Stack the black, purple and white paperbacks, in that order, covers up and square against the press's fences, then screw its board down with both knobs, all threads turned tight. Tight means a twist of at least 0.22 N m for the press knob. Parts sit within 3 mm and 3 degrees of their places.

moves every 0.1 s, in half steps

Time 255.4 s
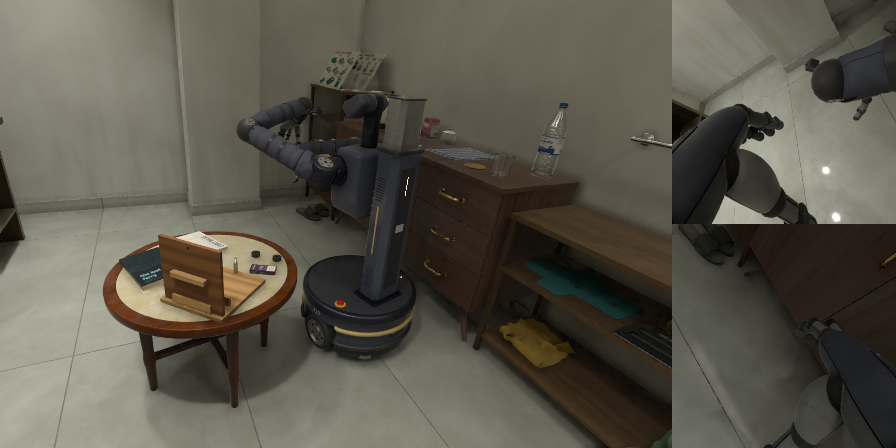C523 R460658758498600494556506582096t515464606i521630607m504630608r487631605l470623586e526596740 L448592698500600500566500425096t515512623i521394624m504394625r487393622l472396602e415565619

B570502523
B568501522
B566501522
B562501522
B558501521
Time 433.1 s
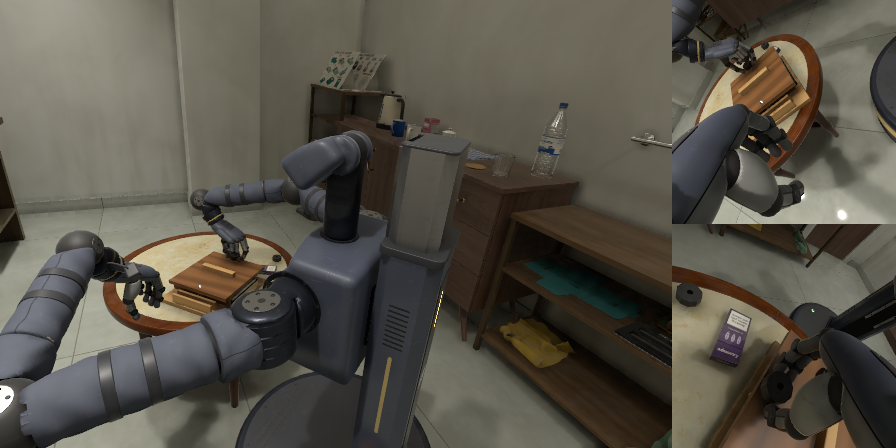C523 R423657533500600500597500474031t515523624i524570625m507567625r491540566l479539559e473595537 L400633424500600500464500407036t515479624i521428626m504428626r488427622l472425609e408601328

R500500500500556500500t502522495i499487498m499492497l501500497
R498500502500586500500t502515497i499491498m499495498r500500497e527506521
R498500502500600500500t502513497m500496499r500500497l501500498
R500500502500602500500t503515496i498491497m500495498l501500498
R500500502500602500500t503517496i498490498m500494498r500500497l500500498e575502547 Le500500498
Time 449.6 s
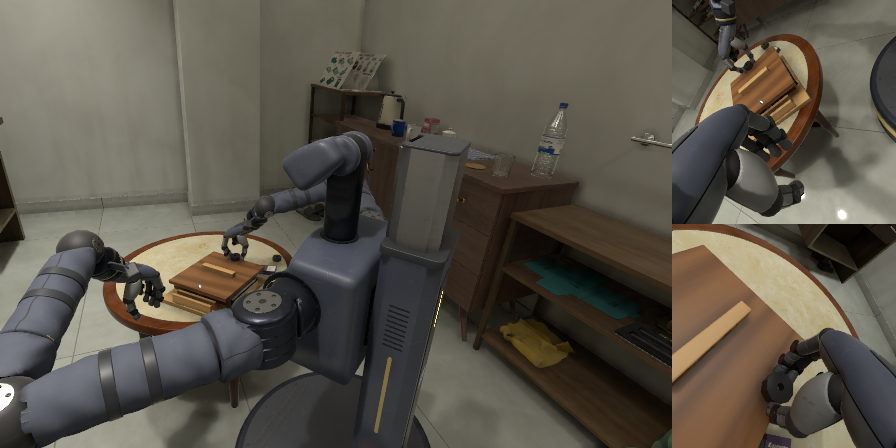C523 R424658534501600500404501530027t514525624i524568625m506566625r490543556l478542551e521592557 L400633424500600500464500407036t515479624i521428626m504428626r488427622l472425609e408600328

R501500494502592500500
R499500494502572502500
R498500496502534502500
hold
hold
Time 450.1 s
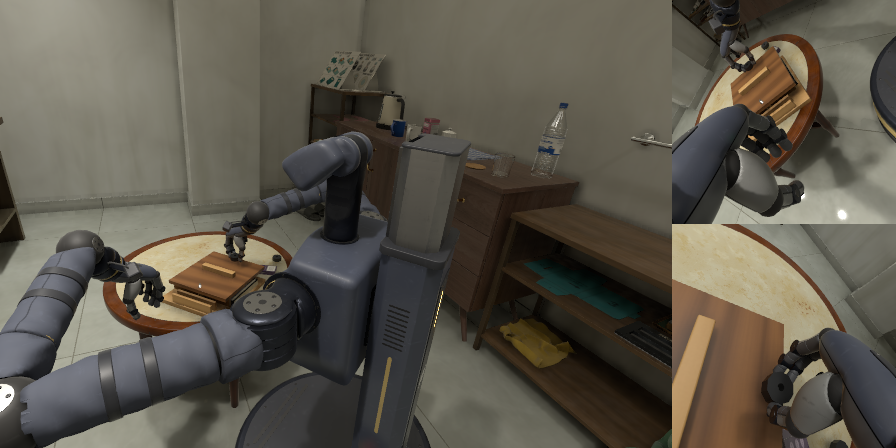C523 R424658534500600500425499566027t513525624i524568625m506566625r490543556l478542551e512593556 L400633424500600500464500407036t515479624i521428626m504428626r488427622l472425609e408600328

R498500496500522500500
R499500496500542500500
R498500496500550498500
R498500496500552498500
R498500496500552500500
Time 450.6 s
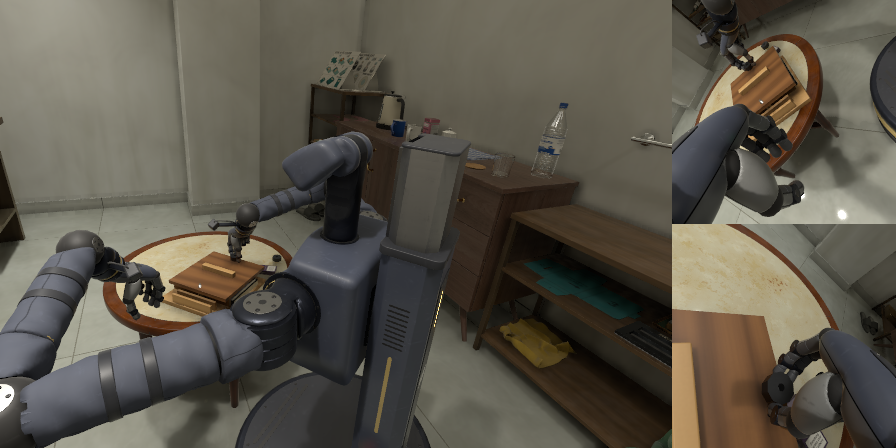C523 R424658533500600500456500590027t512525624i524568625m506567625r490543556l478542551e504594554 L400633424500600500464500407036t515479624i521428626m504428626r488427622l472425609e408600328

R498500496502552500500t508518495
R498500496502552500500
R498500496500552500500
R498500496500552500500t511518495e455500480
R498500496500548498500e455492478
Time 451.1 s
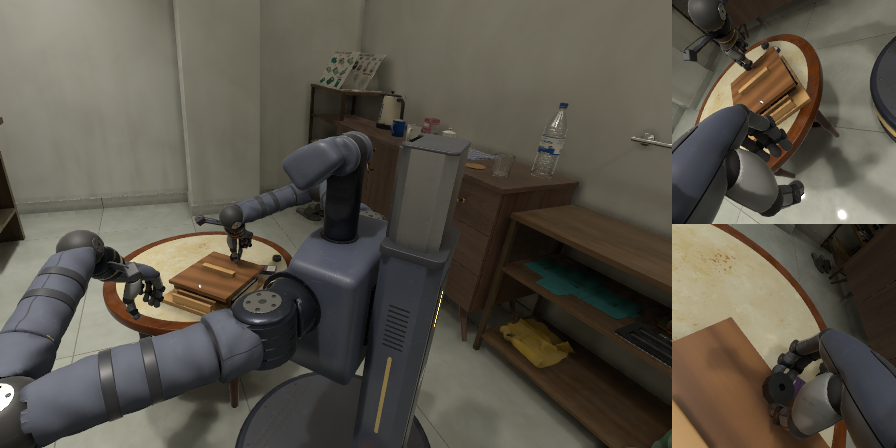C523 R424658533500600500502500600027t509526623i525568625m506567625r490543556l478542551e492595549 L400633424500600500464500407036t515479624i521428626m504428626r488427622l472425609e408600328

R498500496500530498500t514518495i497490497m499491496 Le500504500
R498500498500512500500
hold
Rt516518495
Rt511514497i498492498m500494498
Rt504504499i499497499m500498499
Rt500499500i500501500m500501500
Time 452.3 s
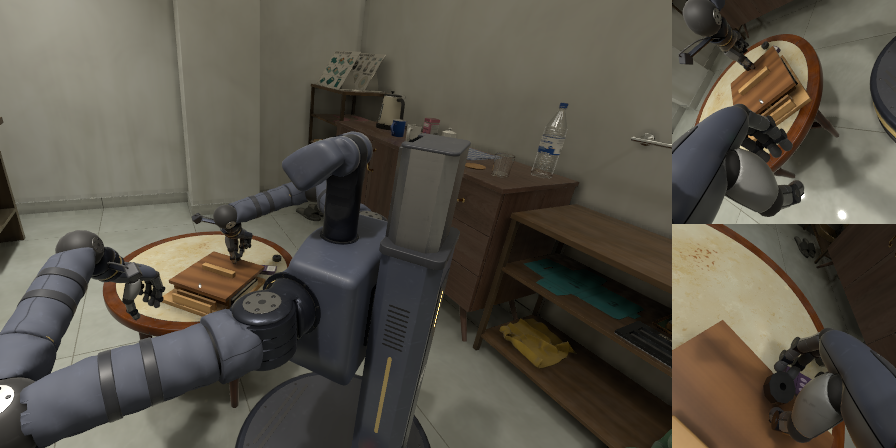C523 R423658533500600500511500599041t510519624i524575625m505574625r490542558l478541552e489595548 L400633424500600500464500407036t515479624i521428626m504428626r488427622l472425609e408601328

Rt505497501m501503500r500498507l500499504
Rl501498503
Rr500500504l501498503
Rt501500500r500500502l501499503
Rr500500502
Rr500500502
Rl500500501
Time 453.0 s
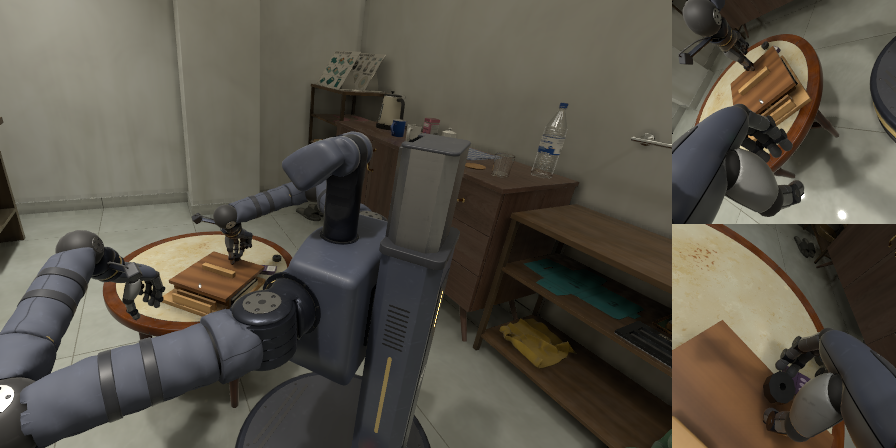C523 R423658533500600500511500599044t515518624i524577625m506576625r490541565l479539558e489595548 L400633424500600500464500407036t515479624i521428626m504428626r488427622l472425609e408601328

R500496500r500500501l500500501
R500474500e500474498
R500446500e501446496
R500422500e505422491
R500412500e508410485
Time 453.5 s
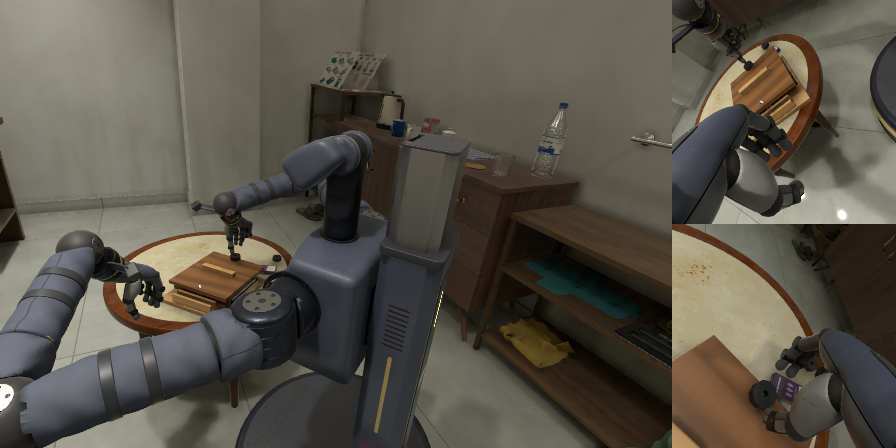C523 R423645533500600500511500599044t515518624i524577625m506576625r490541566l479539559e489585547 L400633424500600500464500407036t515479624i521428626m504428626r488427622l472425609e408600328

R500420500e508422483
R500438498e508440485
R500466500e505464489
hold
hold
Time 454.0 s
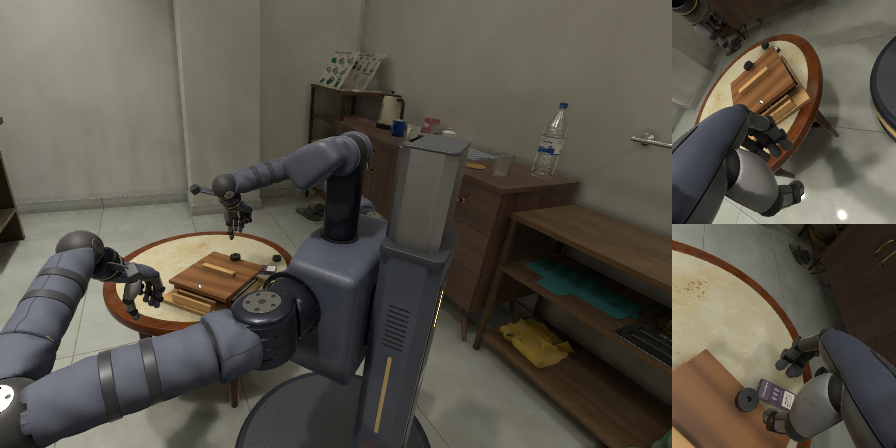C523 R423634533500600500511500599044t515518624i524577625m506576625r490541566l479539559e491571544 L400633424500600500464500407036t515479624i521428626m504428626r488427622l472425609e408600328

hold
hold
R500500498
R497504492498496498500
R494508485494490497500e497514504
R493512479492486497500e497522506
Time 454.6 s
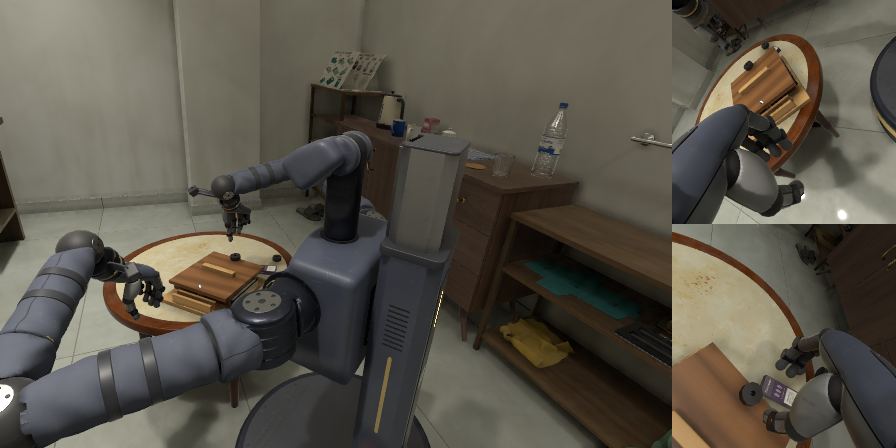C523 R423635530502600497507503600044t515518624i524577625m506576625r490541566l479539559e490572544 L400633424500600500464500407036t515479624i521428626m504428626r488427622l472425609e408600328

R490514473490482497500e497528508
R490516467485478496500e495534509
R489518461483472494500e493542509
R486520457481468496500e495544509
R486520455479466497500e497552510
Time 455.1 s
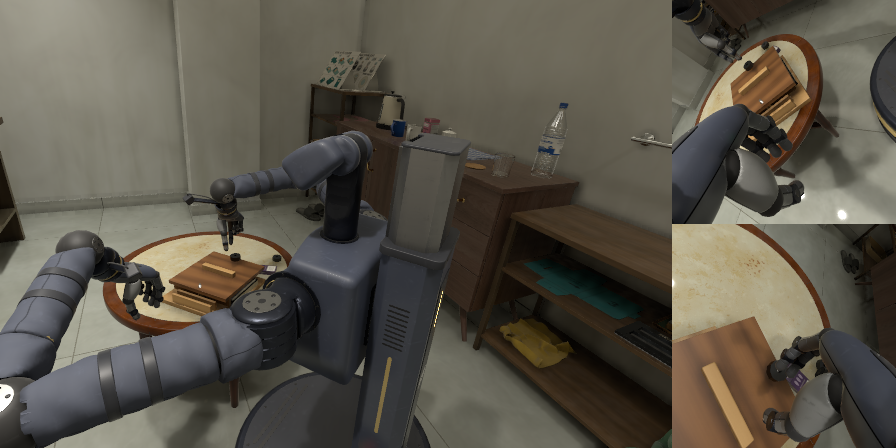C523 R419640520508598484482518597044t515518624i524577625m506576625r490541566l479539559e489582546 L400633424500600500464500407036t515479624i521428626m504428626r488427622l472425609e408600328

R488516455478464499500e499558510
R490516457478462501500e506562511
R491514461476460503500e509568511
R492510467476460503500e509572507 Le500498500
R495508476479460507500e515572506
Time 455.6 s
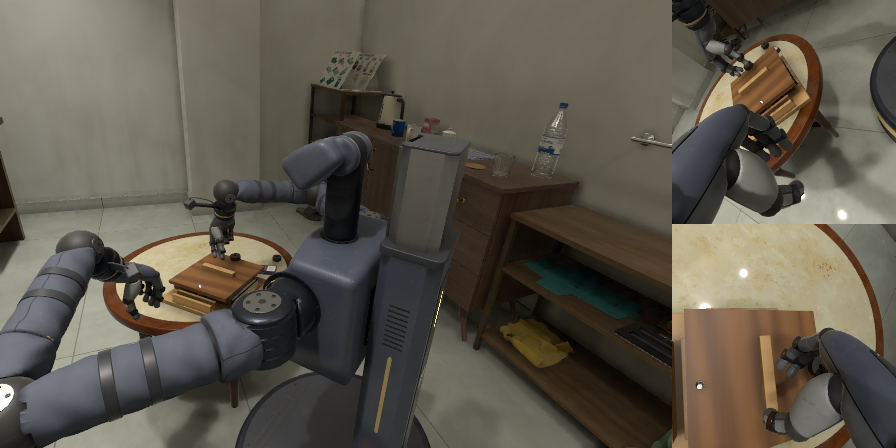C523 R417643509516593468449536578044t515518624i524577625m506576625r490541566l479539559e489599548 L400633424500600500464500407036t515479624i521428626m504428626r488427622l472425609e408600328

R498506484479462511500e523578505
R499504494481464512500e527576503 Le498506500
R503506506484466514500e530576500
R507506519488468516500e536576497
R510506531490470519500e542572495
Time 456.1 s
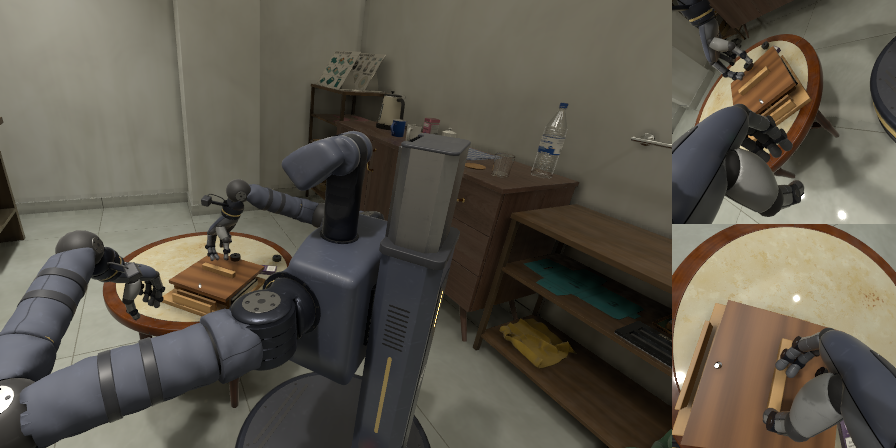C523 R418645510517590460422537551044t515518624i524577625m506576625r490541566l479539559e497620548 L400633424500600500464500407036t515479624i521428626m504428626r488427622l472425609e408601328

R514508543495474521500e548568494
R519512552499476520500e549564492
R524514559503480520500e553560489
R531516567506484517500e557554489
R538518574510486517500e559548488
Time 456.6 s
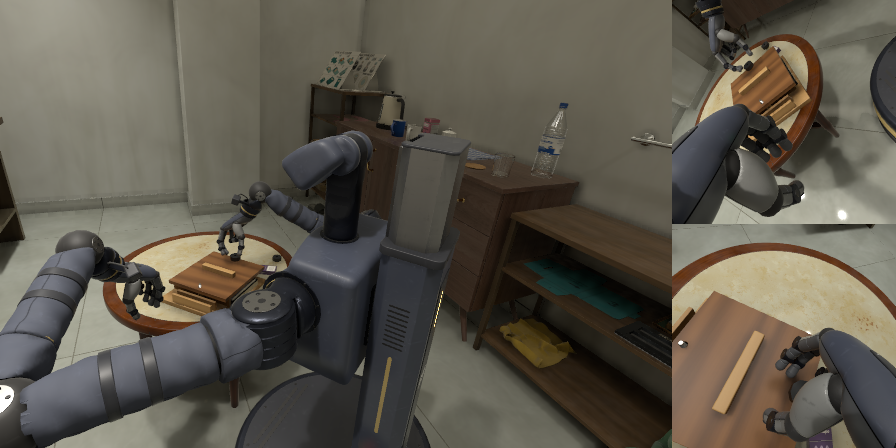C523 R424648526507593464408521535044t515518624i524577625m506576625r490541566l479539559e511637546 L400633424500600500464500407036t515479624i521428626m504428626r488427622l472425609e408601328

R542520575512488515500e559542486
R546520577514492512500e556536485
R550518576517494510500e556530485
R552518574519494508500e553524487
R553516570519494506500e551518487
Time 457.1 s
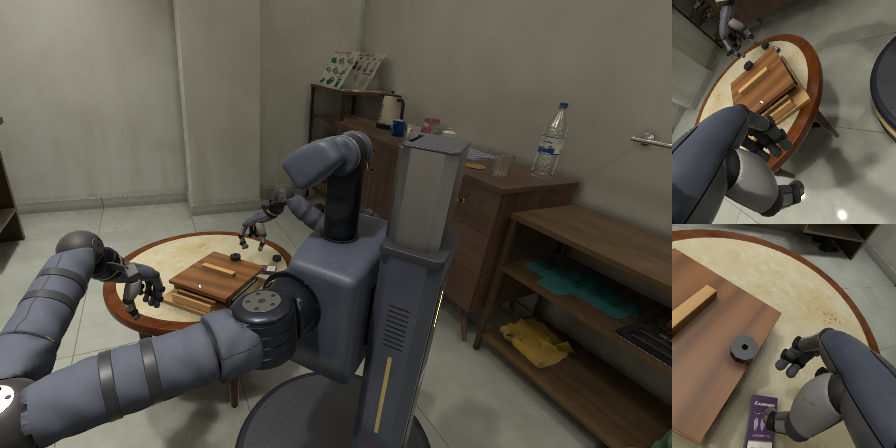C523 R437654547500598479405506529044t515518624i524577625m506576625r490541566l479539559e527646542 L400633424500600500464500407036t515479624i521428626m504428626r488427622l472425609e408601328

R555514564519496504500e547516488
R552512558520496501500e543512488
R547510552518496500500e537508491
R544506545516498498500e531504492
R539506537514500498500e527504492
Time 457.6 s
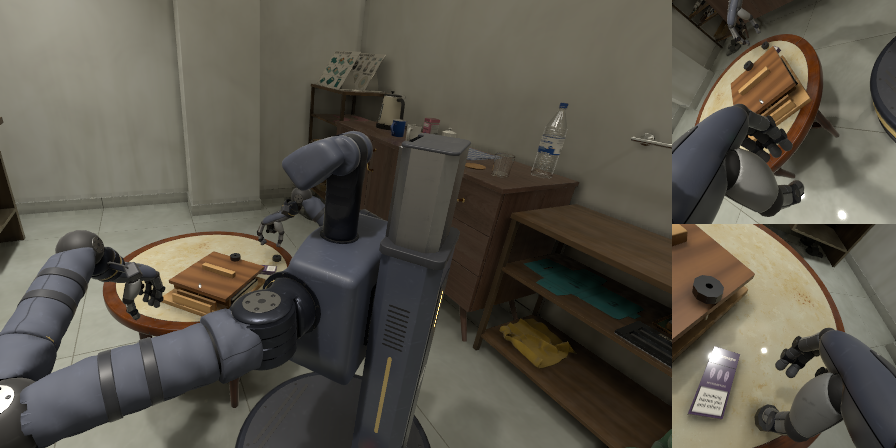C523 R451656562499600495404501527044t515518624i524577625m506576625r490541566l479539559e538649539 L400633424500600500464500407036t515479624i521428626m504428626r488427622l472425609e408601328

R530504528510498499500e521502493
R521502520508498499500e516500496
R514500512e510500499
R507500505
R502500502
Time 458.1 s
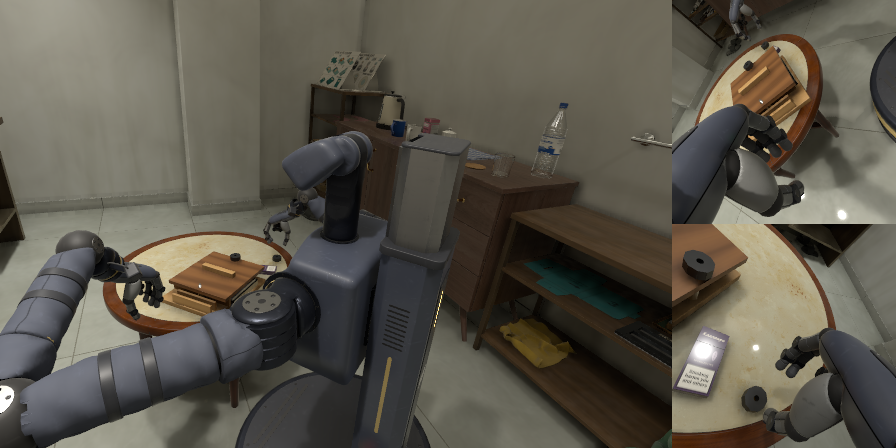C523 R455657566500600499404500526044t515518624i524577625m506576625r490541566l479539559e542650538 L400633424500600500464500407036t515479624i521428626m504428626r488427622l472425609e408601328

hold
R500500500502500500500
Rt500499500m500501500
R500516500t500498500i500502500m500502500
R500538500
R500554500i500501500
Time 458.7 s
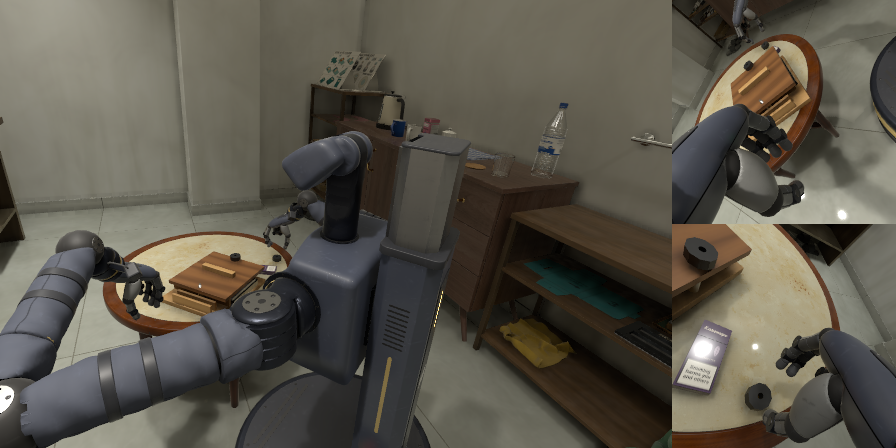C523 R455662566500600500404500526047t514516624i524578625m506578625r490541566l479539559e543651536 L400633424500600500464500407036t515479624i521428626m504428626r488427622l472425609e408601328

R500554500
R500546500
R500534500
R500526500
R500524500
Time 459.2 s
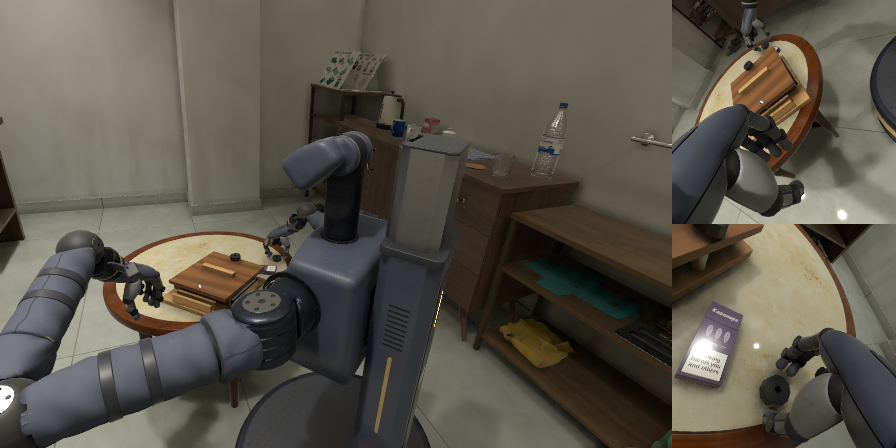C523 R455673566500600500404500526047t514516624i524578625m506578625r490541566l479539559e545655532 L400633424500600500464500407036t515479624i521428626m504428626r488427622l472425609e408601328

R500518500
hold
hold
Rt501505500i500495500m500495500
Rt501512500i500488500m500489500
Rt500512500i500488500m500489500
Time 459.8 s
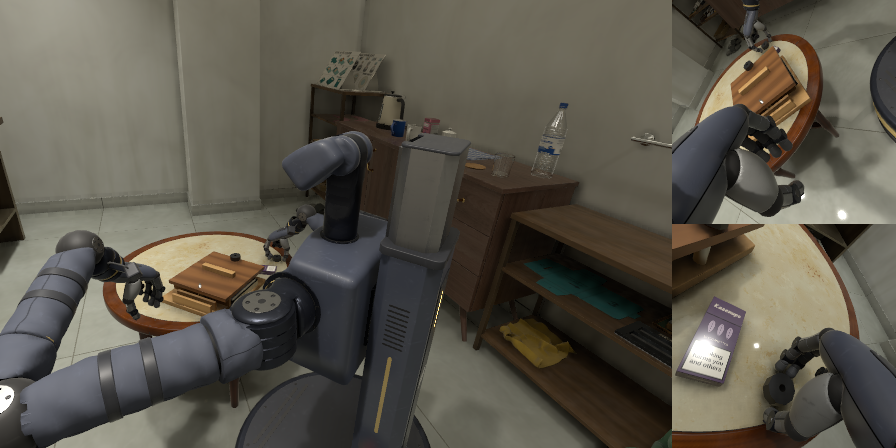C523 R455674567500600500404500526038t515520624i524573625m506573625r490541566l479539559e545656531 L400633424500600500464500407036t515479624i521428626m504428626r488427622l472425609e408601328

Rt500502500i500499500m500499500
Rt500507498i499498499m500498499r500500499l500501499
Rt502515495i499495498m500494497r500500497l501500497
Rt502519495i499491498m500491497l501501497
Rt501516496r500500497
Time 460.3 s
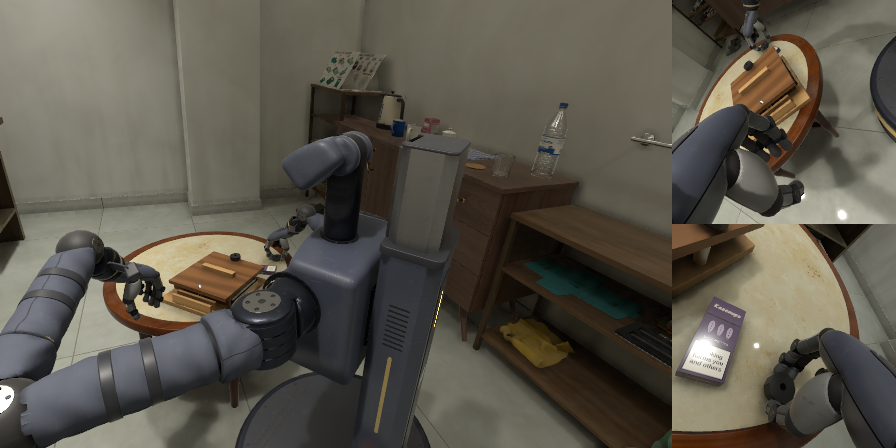C523 R455674567500600500404500526028t516526623i524569625m507570625r490541564l479539557e545656531 L400633424500600500464500407036t515479624i521428626m504428626r488427622l472425609e408601328

Rt501517496i499490498m499490497r500500497l501501498
Rl500500498
Rr500500497l500500498
R500492500l500500498
R500464500r500501497l500501498
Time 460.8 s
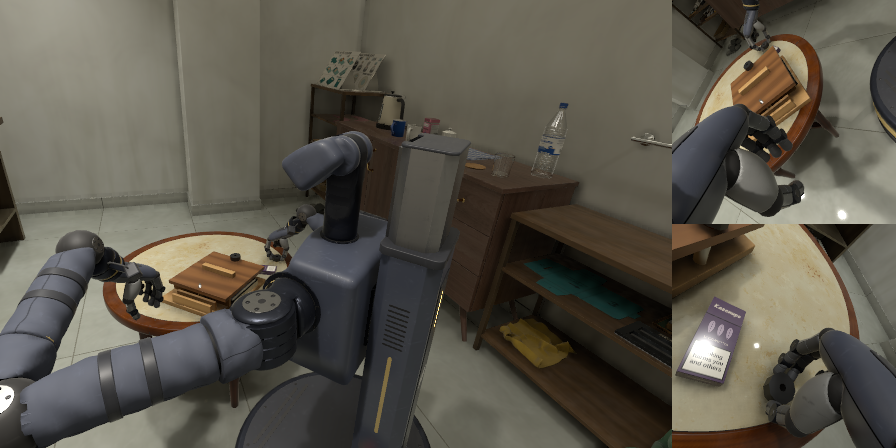C523 R455674566500600500404500526028t515526624i524568625m506569625r490541560l479540554e545656532 L400633424500600500464500407036t515479624i521428626m504428626r488427622l472425609e408601328

R496436497
R482420482500496500500
R465420464500490500500t501518495r500501498l500501498
R449434448500486498500e439482524
R437448436498482500500
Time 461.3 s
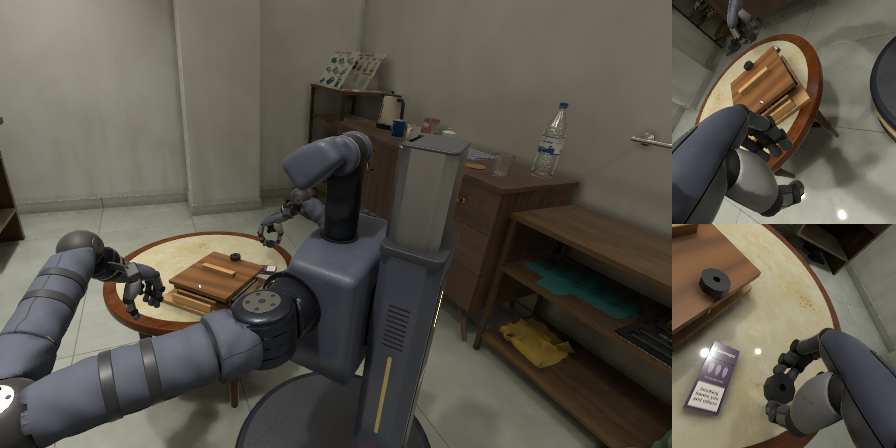C523 R448655559500600501402500520028t515526624i524568625m506569625r490542557l478542551e536650539 L400633424500600500464500407036t515479624i521428626m504428626r488427622l472425609e408601328

R431458432498482500500
R432462430500482500500
R434466426500480500500
R437472419498480500500
R443480415498480502500
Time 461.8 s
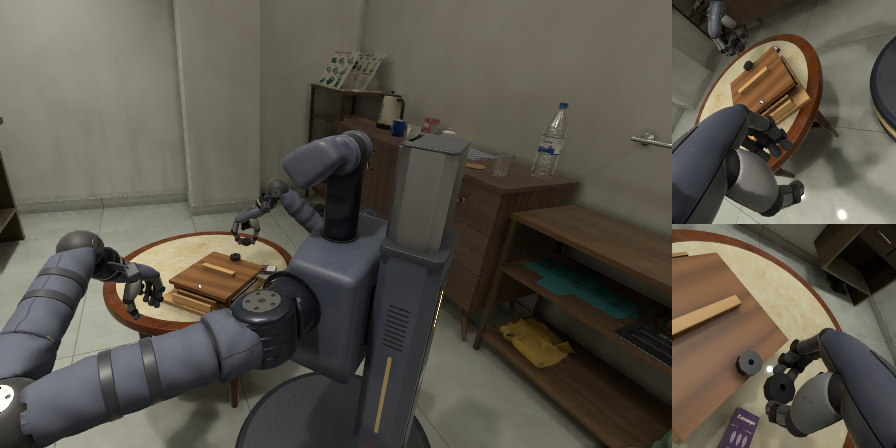C523 R430645539501600500400501502028t515526624i524568625m506569625r490542556l478542551e515647540 L400633424500600500464500407036t515479624i521428626m504428626r488427622l472425609e408601328

R446488410500480502500
R450496408500480500500e432508473
R453500405500480500500
R457506405498480500500
R461510402498480502500
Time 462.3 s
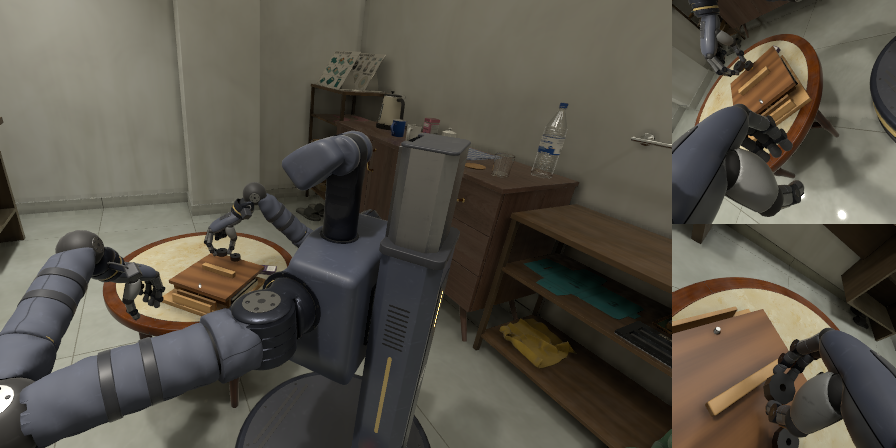C523 R416644514501600500401501483028t515526624i524568625m506569625r490542556l478542551e497648533 L400633424500600500464500407036t515479624i521428626m504428626r488427622l472425609e408601328

R463516402500480502500
R466518406500482500500
R471516419498484500500
R480512438498488500500
R490506467
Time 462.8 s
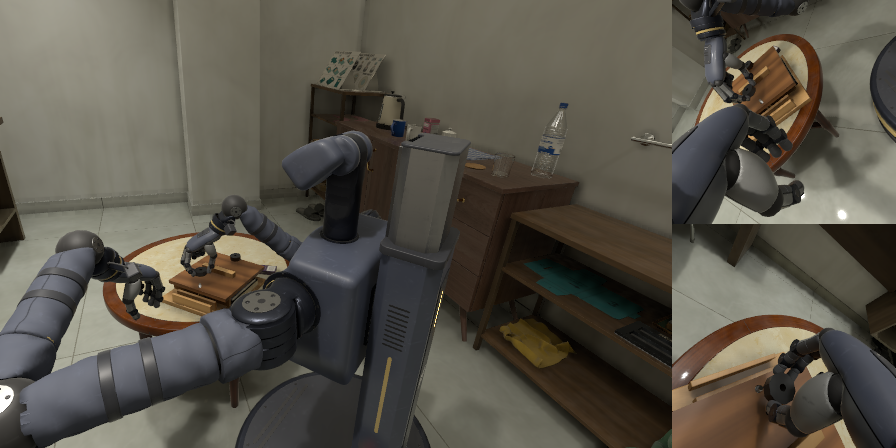C523 R407649491500600500405500468028t515526624i524568625m506569625r490542556l478542551e486650524 L400633424500600500464500407036t515479624i521428626m504428626r488427622l472425609e408601328

hold
R500500500500500502500
hold
hold
R500504502
